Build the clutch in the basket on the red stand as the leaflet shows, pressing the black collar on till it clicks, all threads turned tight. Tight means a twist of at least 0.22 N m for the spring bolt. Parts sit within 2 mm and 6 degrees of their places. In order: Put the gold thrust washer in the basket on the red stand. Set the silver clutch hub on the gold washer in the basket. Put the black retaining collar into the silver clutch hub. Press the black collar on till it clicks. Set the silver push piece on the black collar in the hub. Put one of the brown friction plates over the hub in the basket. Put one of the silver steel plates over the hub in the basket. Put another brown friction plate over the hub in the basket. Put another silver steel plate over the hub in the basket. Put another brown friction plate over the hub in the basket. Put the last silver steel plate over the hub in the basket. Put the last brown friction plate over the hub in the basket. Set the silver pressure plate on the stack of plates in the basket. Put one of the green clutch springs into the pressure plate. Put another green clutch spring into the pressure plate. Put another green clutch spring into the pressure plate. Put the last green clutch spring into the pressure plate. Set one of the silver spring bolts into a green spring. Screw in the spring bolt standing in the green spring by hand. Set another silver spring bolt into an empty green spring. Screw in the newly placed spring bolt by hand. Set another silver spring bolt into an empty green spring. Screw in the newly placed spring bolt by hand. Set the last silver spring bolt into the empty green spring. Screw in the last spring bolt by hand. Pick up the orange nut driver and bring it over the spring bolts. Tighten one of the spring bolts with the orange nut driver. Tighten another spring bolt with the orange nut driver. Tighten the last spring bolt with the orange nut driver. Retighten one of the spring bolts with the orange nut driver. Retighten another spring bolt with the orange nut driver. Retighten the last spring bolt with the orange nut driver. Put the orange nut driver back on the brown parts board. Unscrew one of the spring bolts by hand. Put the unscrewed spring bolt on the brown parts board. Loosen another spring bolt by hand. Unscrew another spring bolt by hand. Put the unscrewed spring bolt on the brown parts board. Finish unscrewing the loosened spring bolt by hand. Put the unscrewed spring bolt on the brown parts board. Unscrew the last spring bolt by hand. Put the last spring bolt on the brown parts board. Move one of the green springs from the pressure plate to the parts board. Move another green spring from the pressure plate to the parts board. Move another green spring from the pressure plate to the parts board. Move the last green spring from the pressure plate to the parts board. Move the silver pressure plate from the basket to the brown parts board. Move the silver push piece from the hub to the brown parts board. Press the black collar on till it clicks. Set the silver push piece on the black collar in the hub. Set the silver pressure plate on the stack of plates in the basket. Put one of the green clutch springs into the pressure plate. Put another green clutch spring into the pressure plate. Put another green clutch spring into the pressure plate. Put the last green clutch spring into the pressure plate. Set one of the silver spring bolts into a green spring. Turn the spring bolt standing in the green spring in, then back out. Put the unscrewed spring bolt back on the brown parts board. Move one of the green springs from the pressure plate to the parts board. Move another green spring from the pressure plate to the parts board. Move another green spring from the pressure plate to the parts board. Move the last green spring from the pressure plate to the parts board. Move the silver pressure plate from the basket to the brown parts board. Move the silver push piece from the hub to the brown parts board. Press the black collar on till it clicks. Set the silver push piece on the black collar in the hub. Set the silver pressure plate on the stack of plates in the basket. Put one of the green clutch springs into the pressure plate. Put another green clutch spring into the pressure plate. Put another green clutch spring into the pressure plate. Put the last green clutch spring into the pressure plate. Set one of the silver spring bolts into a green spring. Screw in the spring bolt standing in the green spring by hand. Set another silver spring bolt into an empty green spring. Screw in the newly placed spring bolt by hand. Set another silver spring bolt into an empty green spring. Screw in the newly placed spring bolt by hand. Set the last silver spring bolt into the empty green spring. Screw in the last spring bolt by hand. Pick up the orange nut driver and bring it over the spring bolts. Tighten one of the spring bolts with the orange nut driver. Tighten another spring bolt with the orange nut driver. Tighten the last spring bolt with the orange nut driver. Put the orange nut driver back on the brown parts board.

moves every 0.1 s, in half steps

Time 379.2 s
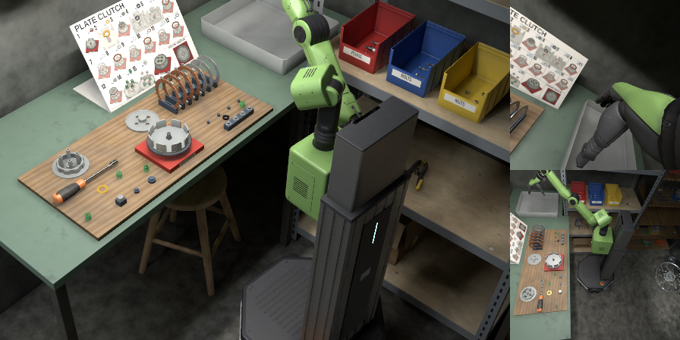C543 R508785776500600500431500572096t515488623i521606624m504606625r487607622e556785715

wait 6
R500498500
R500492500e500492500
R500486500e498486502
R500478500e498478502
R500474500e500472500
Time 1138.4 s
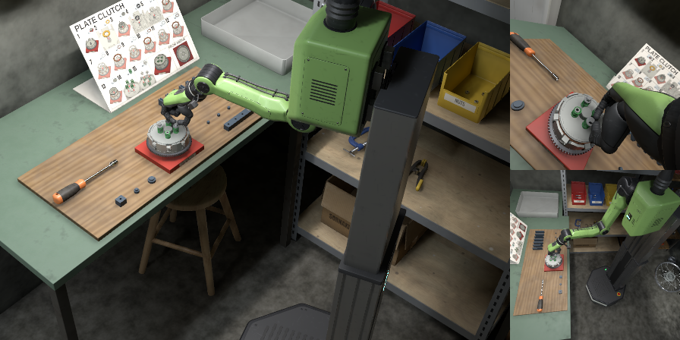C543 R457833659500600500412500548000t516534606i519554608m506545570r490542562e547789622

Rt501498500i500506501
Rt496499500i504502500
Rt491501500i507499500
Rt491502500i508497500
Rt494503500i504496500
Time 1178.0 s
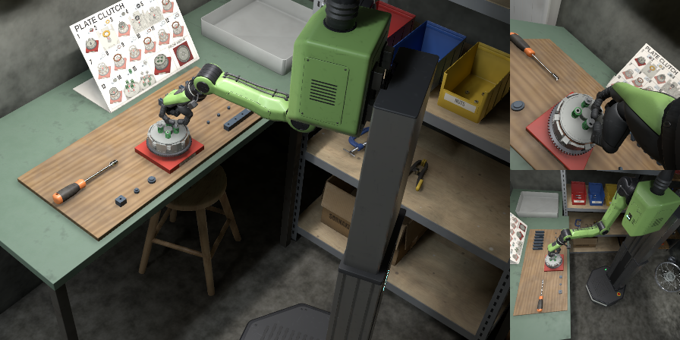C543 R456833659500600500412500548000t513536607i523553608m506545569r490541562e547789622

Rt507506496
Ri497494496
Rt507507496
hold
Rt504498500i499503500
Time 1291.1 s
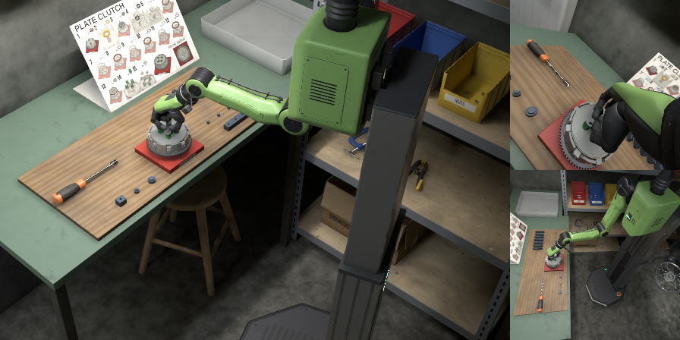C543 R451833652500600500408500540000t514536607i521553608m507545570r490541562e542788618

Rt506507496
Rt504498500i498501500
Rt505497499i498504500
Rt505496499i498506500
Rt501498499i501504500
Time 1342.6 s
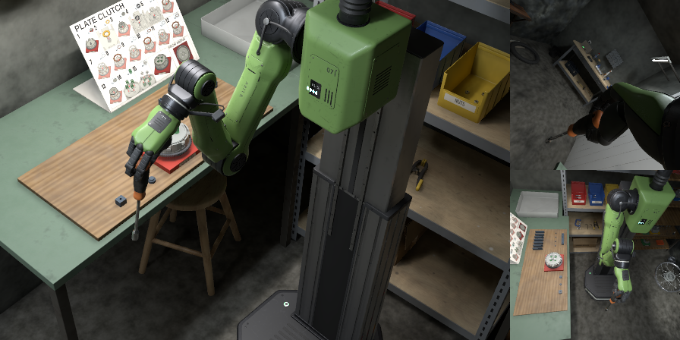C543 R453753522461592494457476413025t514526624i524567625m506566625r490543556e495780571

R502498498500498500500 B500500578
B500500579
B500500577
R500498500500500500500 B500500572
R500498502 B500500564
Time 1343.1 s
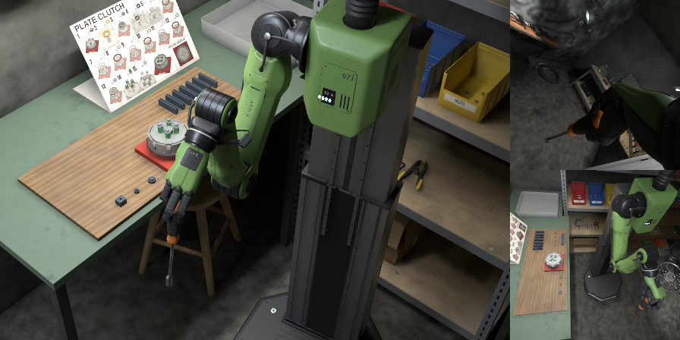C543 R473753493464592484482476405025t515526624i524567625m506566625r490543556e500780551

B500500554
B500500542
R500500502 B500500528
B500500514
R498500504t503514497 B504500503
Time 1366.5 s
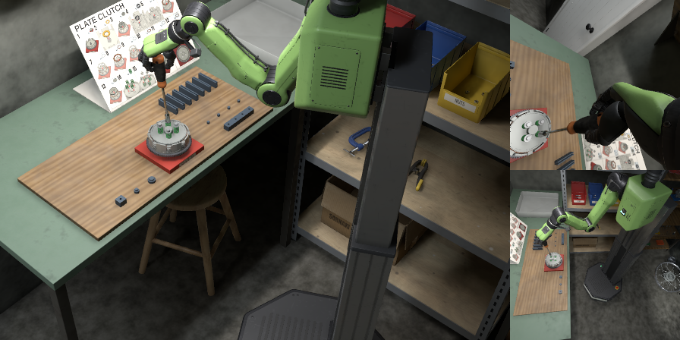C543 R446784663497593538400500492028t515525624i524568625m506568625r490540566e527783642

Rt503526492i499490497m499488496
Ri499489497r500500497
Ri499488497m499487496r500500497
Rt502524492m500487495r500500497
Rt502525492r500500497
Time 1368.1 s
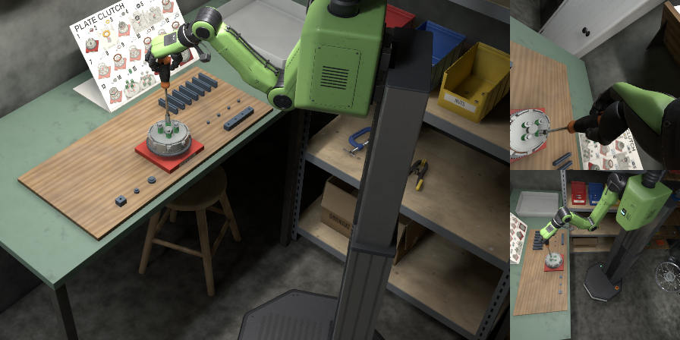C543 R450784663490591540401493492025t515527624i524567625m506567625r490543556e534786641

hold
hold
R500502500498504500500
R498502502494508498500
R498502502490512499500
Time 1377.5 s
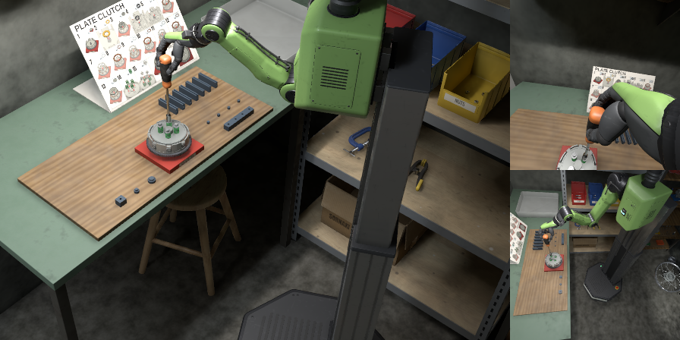C543 R451784663463591482443493582027t514526624i524567625m506569625r490543556e543786649

Rt507510498i499496499
Rt506509498
hold
Rt507510498m500492498
R500500502502498498500t507513497i499494498m500491498
R498500502504496494500t507514497
R498500500507490490500
R496500500511486485500
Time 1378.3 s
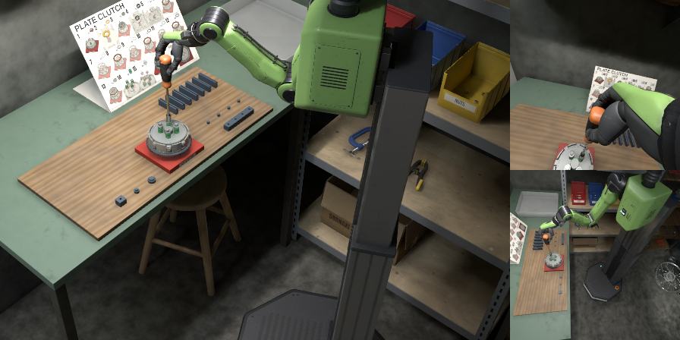C543 R451784663469594484438493578026t515526624i524566625m506569626r490543556e541786649

R496498500515480483500
R496498500515478483500
R496500500513482485500
R496498500509486487500
R494498504505492488500
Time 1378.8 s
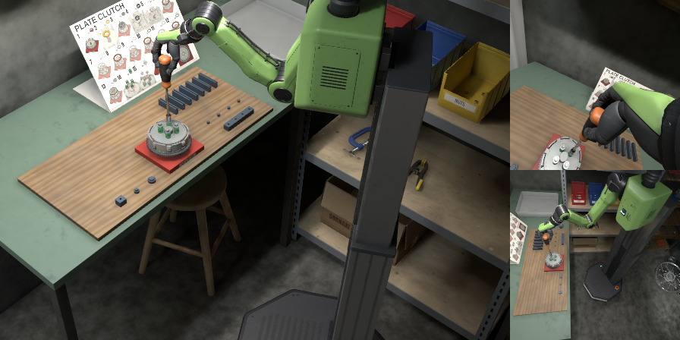C543 R450784663484598491426494567026t519526624i523566625m506567626r490543556e535784648

R492498506501498488500t500514497
R490498507499500490500
R492496504497500490500t500510497i499496499m500495498
Rt500504499i500499500m500498499
Rt501499500i500501500m500501500
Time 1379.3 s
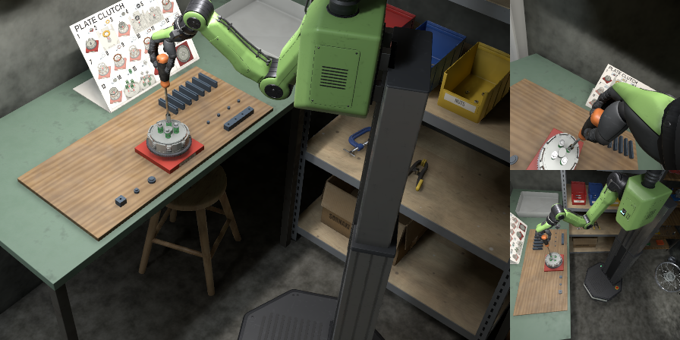C543 R449784664491599490425500566027t518525624i523567625m506568626r490543556e529782648

Rt501498500i500503500m500502500
Rt501497500i500504500m500503500
Rt501497500i500504500m500504500
Rt500498500i500502500
R500500502500500500500
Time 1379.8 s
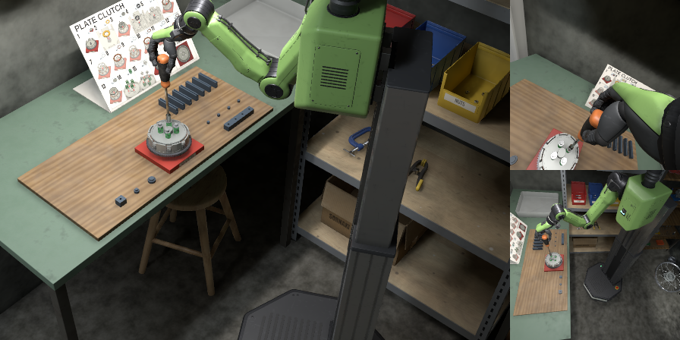C543 R449783664491599490425500566036t519521625i523571625m506573626r490543556e529782649

hold
R500500500502496498500
R498500498504492496500
R498500496508486494500
R498500496512480493500
R498500496514476491500
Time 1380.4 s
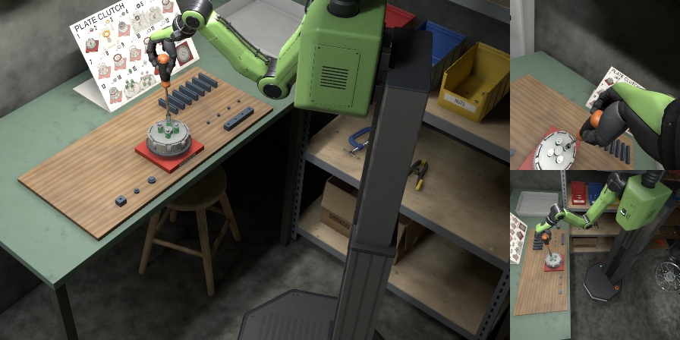C543 R449783664496600494419500559036t519521625i523571625m506573626r490543556e528782648

R496500496514474491500
R496500496514474491500
R498500494514474493500
R498500494514474493500
R500500494514474493500
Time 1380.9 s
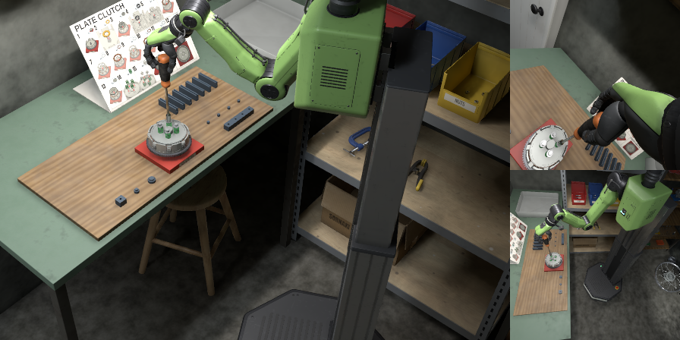C543 R448784664503600507408500539036t519521625i523571625m506573626r490543556e526781646

R500500496516474495500
R500500494516474497500
R500502494516474497500
R500500494516476495500
R500500494516476497500
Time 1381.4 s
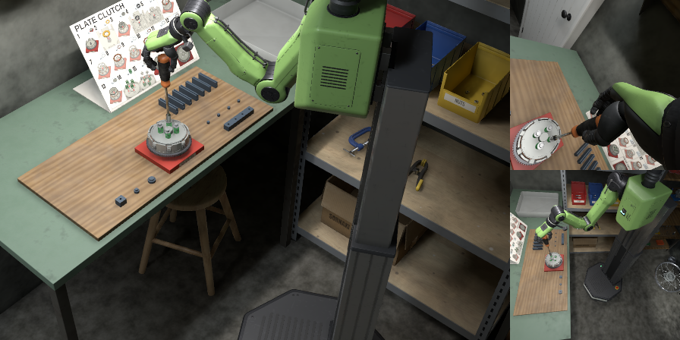C543 R448784663504598521401500517036t519521625i523571625m506573626r490543556e526782644

R500500494516476499500
R502502494516476499500
R502502496516478499500
R500500496512482499500
R500500496508488500500
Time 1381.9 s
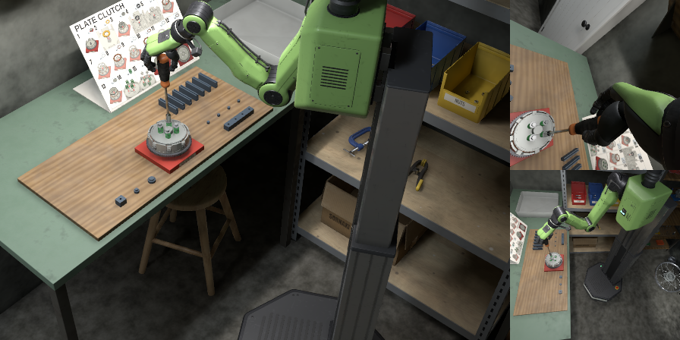C543 R448784663499594535400500497036t519521625i523571625m506573626r490543556e528783642

R500500498504494500500t499500500m500501500r500499502
Rt498500500r500498504
hold
Rt497505500i500498501m500495500r500498509
Ri500497501m500494500r500499507
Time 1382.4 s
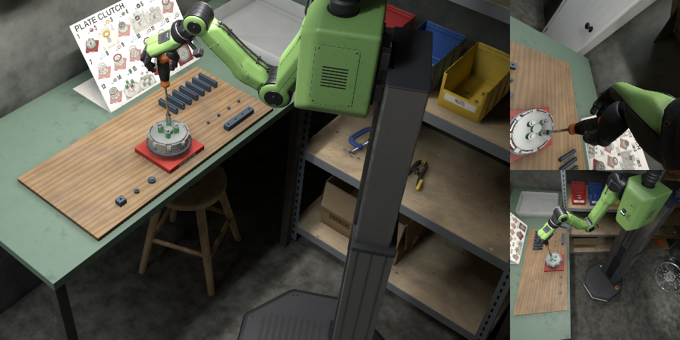C543 R448784662498593536400500494035t517522625i523571625m506573626r490541561e528784642

Rt498505500i500496501m500494500
Rt499500500i500494500
Ri500494500m500499499
Ri500493500
Ri500494499
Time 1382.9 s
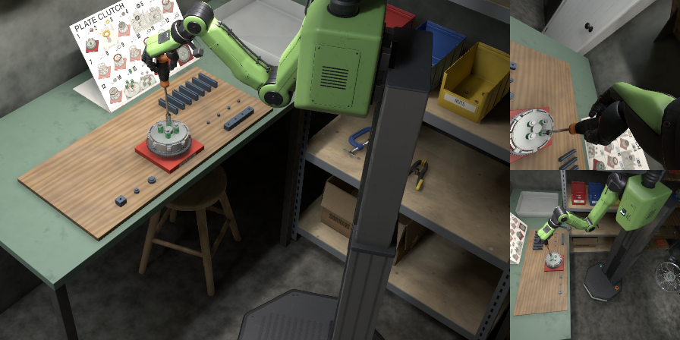C543 R448784662498593536400500494028t516523625i523563626m506569626r490540566e528784642

Ri500493500
Rt500505499i500498499m500498499
Rt500511498i499497499m500496499r500500499
Rt501516496i499495497m500494498r500500497
Rt501516496
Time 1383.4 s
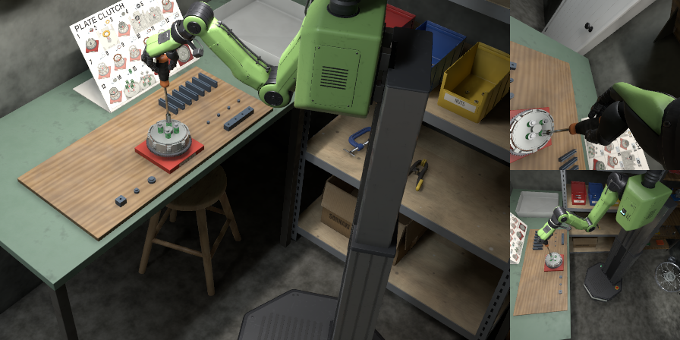C543 R448784662498593536400500494025t515525624i524560626m506568625r490540565e528784642

Ri499492498m500493498r500500497
Rt501514497r500500497
hold
Rr500500497
hold
Rt501515496r500501497
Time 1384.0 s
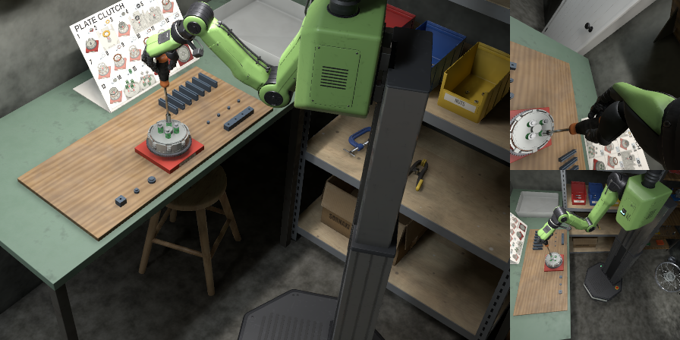C543 R448784662498593536400500494024t515525624i524559626m506568625r490540559e528784642

R506500500500502504500
R512498501500504506500i498493497m500492497r500501498
R512490501500504506500r500501498
R506484500500502504500
R491482486500494502500t502515496r499501499
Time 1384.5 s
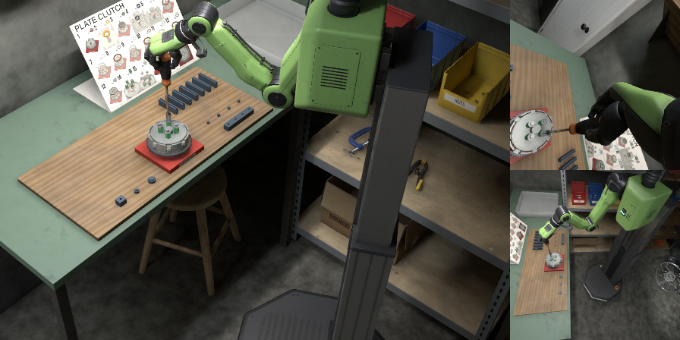C543 R450782662495593536400496496024t515525624i523560625m506568625r490542556e531784642

R476484473500488500500
R472490470500486500500
R474496473500488500500
R485498483
hold
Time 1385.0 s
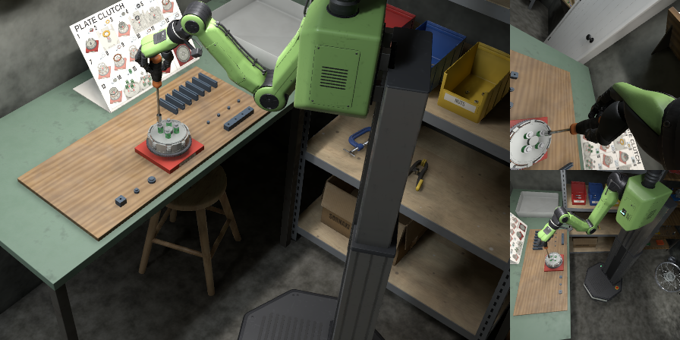C543 R444780657492593536401496487023t516525624i523560625m506568625r489543556e525783637

hold
hold
hold
R502502494502496500500
R504504492504492500500
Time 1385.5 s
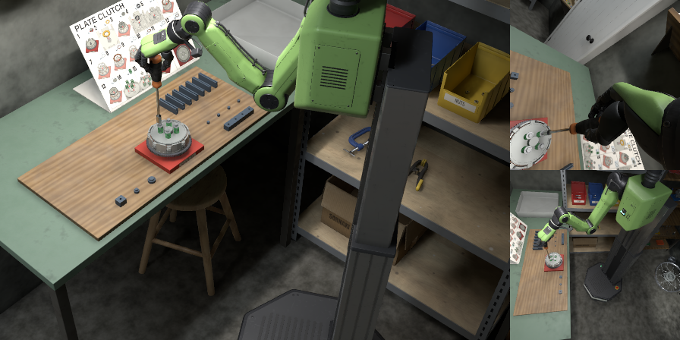C543 R444780656491593536401496486023t516525624i523560625m506568625r489543556e525783637

R503504488506488502500
R503502486508486502500
R505504486508486500500t500515497
R503504486508488500500
R503504488506488500500
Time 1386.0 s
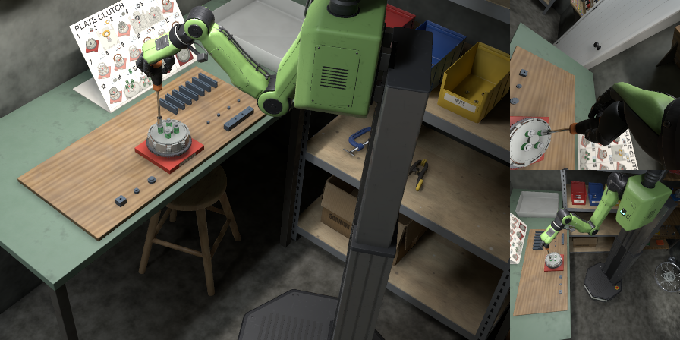C543 R445781653487590540403497475024t516525625i523560625m506568625r489543556e527785633

R503502490506490500500
R504506494
R500510496
R500512498
R500516500
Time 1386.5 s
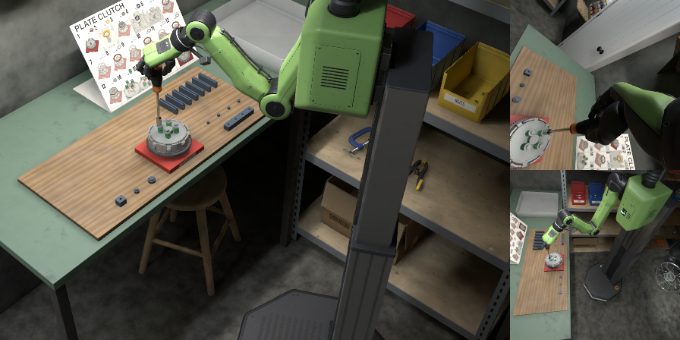C543 R446782652484589542405497470023t514525625i523559625m506567625r489543556e529785631

hold
hold
Rt504516496i499494499
hold
hold
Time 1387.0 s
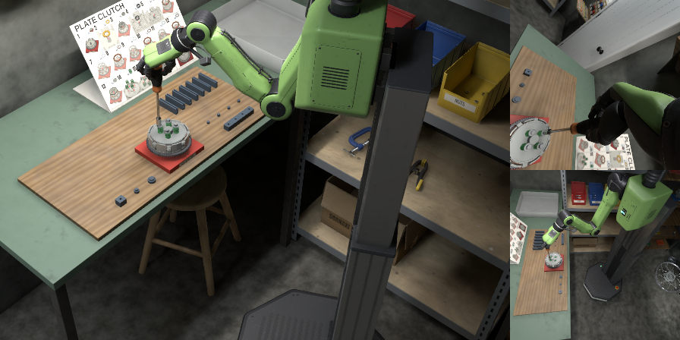C543 R446782652484589542405497470023t514525625i523559626m506568625r489543556e529786631

R500510502
R500506502
R498502502
R498498502
hold
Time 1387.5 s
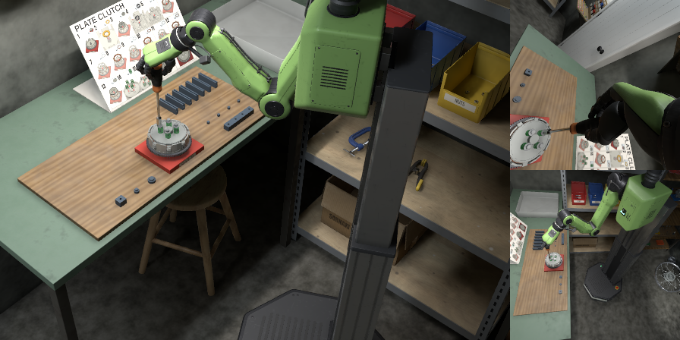C543 R446781652485589542405498470023t516525625i523560626m506568625r489543556e528785631

R500500500500500500500
hold
hold
hold
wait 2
R502500500
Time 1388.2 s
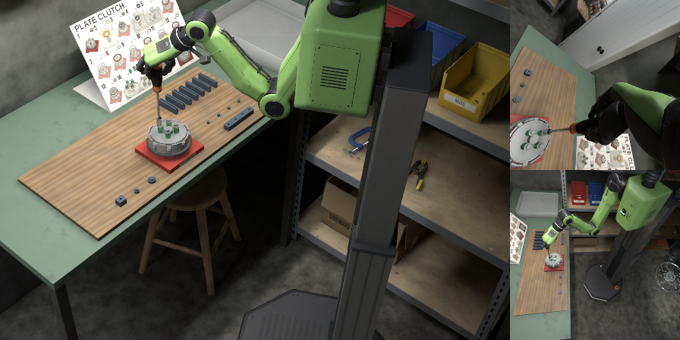C543 R446781652485589542405498470023t516525625i523560626m506568625r489543556e528785631

R502500502
R502500502
hold
R500504500
R500506500
R502508500
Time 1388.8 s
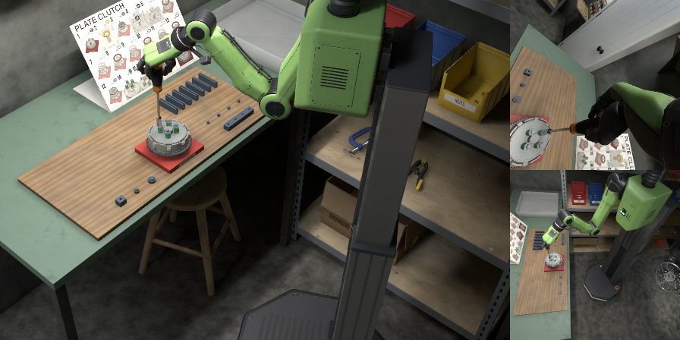C543 R446782652484589542405497470023t516525625i523560626m506568625r489543556e529785631

R502510502
R500510502
hold
hold
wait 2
R500504502
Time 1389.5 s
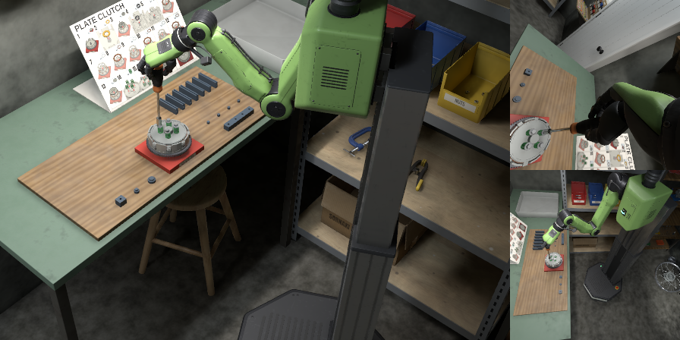C543 R446782652484589542405497470023t515525625i523560626m506568625r489543556e529786631

R500500502
R498496502
R498492500
hold
hold
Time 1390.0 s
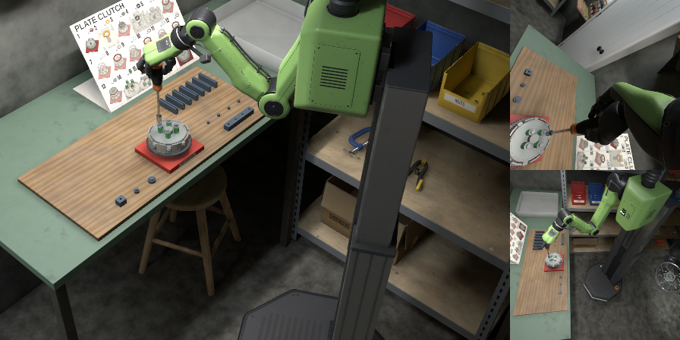C543 R446781652485589542405498470023t516525625i523560626m506568625r489543556e528785631

R502498500
hold
hold
hold
R500498498
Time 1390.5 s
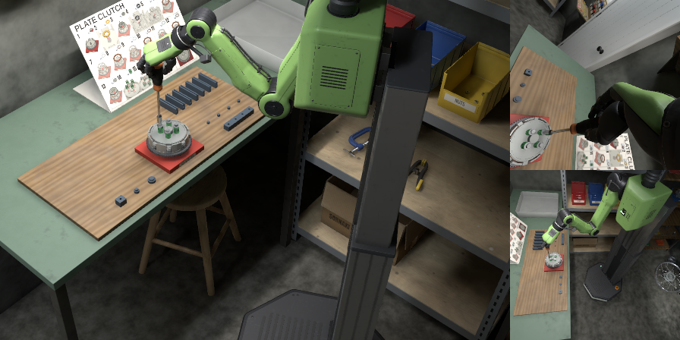C543 R446781652485589542404498470023t516525625i523560626m506568625r489543556e528785631

R502498496
Rt500515496i499493497
R502500498
R500504500
R500508500
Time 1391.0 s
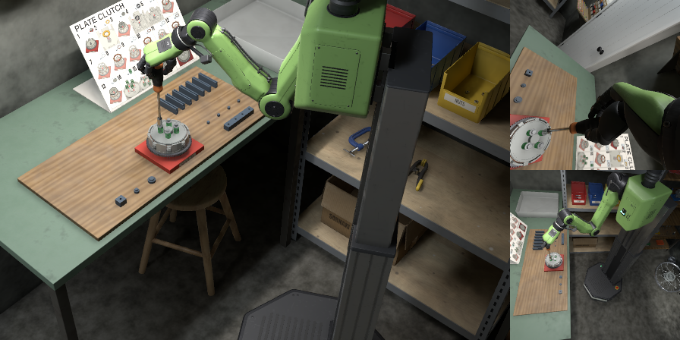C543 R446781651485589542405498470023t516525625i524560625m506568625r489543556e528785631

R500508500
R502508500
hold
hold
hold
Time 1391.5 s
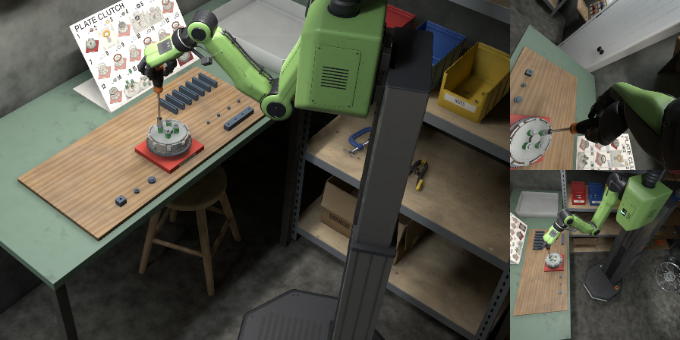C543 R446782651484589542405497470023t515525624i524559625m506568625r489543556e529786631

hold
hold
hold
R500506496502496500500
R502506492504492500500
R505508488508488500500
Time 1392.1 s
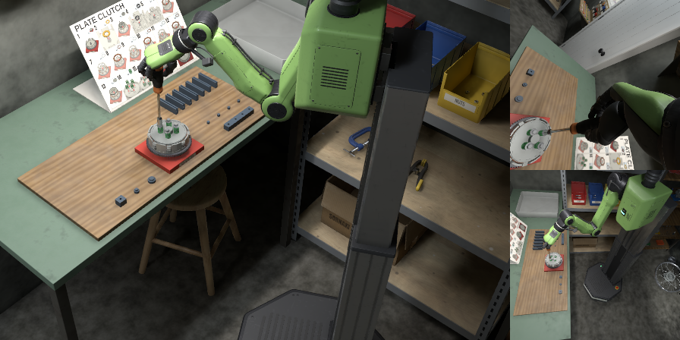C543 R447782650482588543406498467023t515525624i524559625m506568625r489543556e530786630

R505508486510484499500
R505508486508486498500
R503508490506490498500
R498506498500498498500
R494500506496506498500
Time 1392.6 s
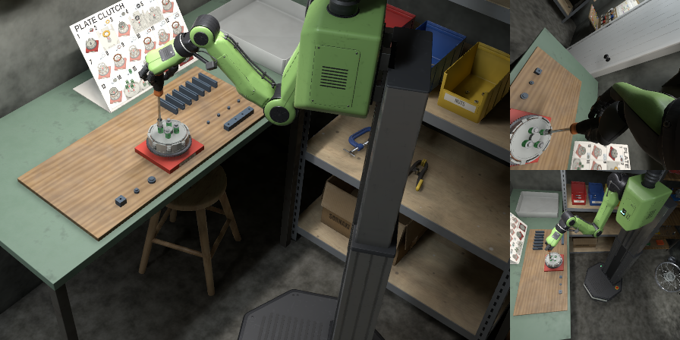C543 R447783648480587546408500460023t515525624i524559625m506568625r489543556e531787627

R493498514490514497500
R491498519488520497500t502515496
R489498523488522497500
R489498525488522497500
R489496525488522497500
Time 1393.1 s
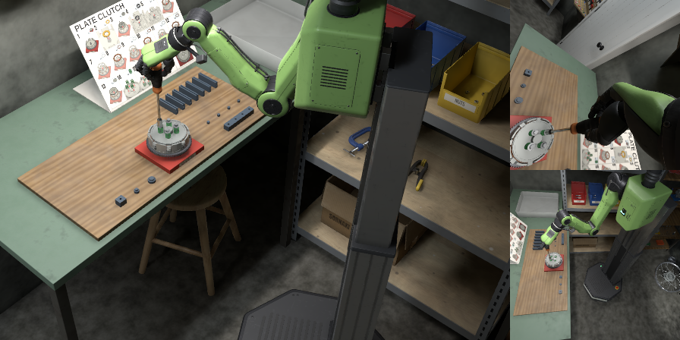C543 R445783653490592539403499476023t516525624i524559625m506568625r489543556e527785633

R491496523488522497500
R493496518490518499500
R495496514494512500500
R498496506
R502496498502498500500
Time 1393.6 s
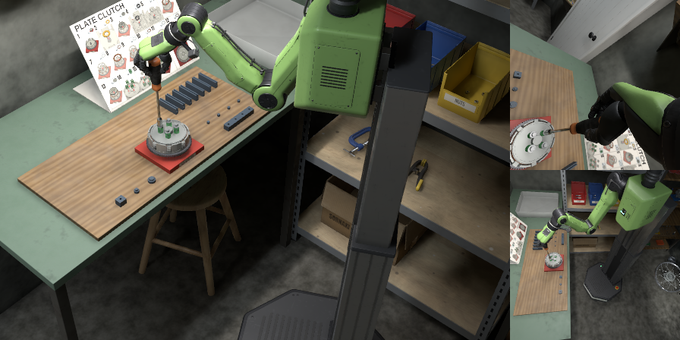C543 R444783657495594534401499487023t516525624i524559625m506568625r489543556e524783637

R505498490504492502500
R505498488506490504500
R505500488506490502500
R504500492504492502500
hold
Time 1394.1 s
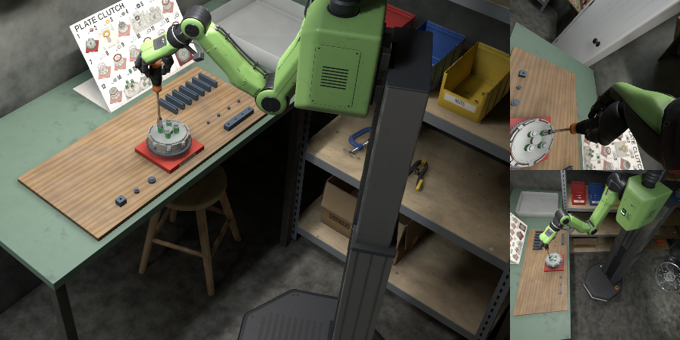C543 R445782654491592538402498480023t516525624i524560625m506568625r489543556e526784634

hold
R500498500500500500500
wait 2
R500500500498504498500
R498500500494508498500
R496498502488516497500
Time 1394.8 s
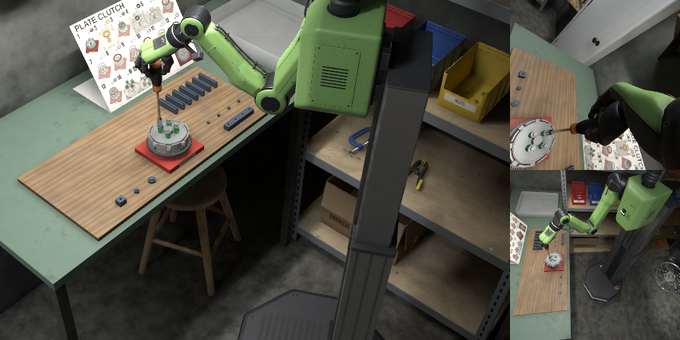C543 R444782654492593536402499482023t516525624i524559625m506568625r489543556e525784635

R496498502482522495500
R496496504480526495500
R496496504478530497500
R496498504478532501500
R496498502478532503500
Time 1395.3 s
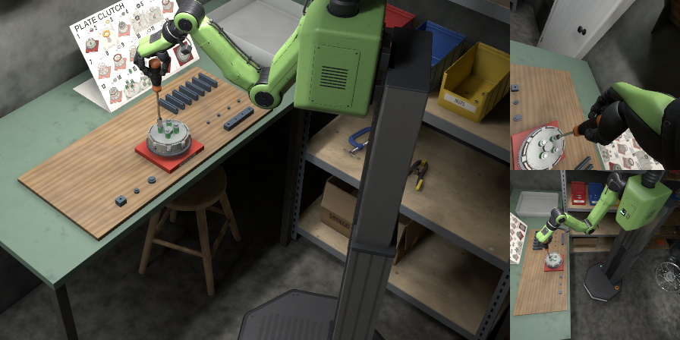C543 R444782655501598519400500506023t516525624i524559625m506567625r489543556e522781638

R498498502480532503500
R498498504480532503500
R498498504480532503500
R498496504480532505500
R500496504480532507500
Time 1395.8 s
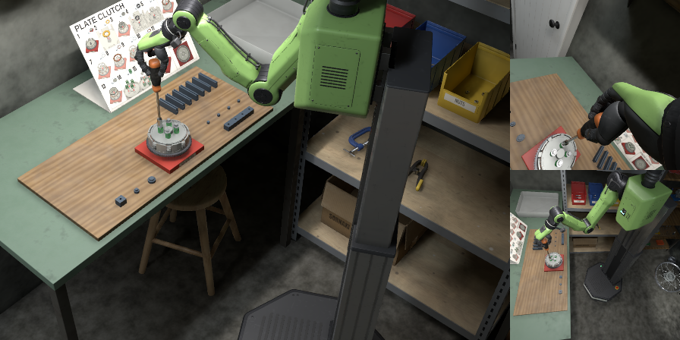C543 R443782655500600501406500534022t516525624i524558625m506567624r489543556e521781640

R500496504480534509500t500515496i499496499
R502496504480532509500
R502496504481532511500
R502496504481532513500
R502496504481530513500
